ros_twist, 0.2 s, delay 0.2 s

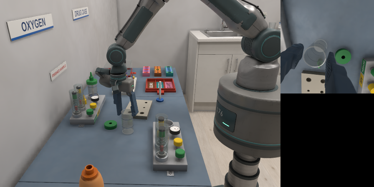R 599 -96 95, -2 0 -100, 81 -58 -2, 55. Base. Camera 722 763 549, -22 -89 -40, -97 24 -2

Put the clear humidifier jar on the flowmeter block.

twist: {linear: {x: -0.004, y: 0.001, z: 0.000}, angular: {x: 0.00, y: 0.00, z: 0.00}}
gripper: {position: 0.054}
cmd_vel: {linear: {x: 0.000, y: 0.000}, angular: {z: 0.00}}
